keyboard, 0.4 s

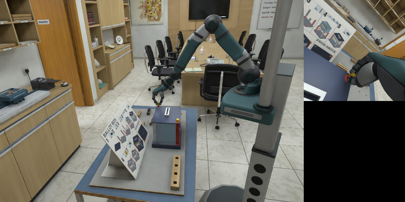R 20 580 1253, 0 100 0, -94 0 34, 10, tips 16 34 125, 21 59 125, 4 60 126. Base. Camera 807, -2 41 91, 100 4 0

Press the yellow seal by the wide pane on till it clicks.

> r12 x10
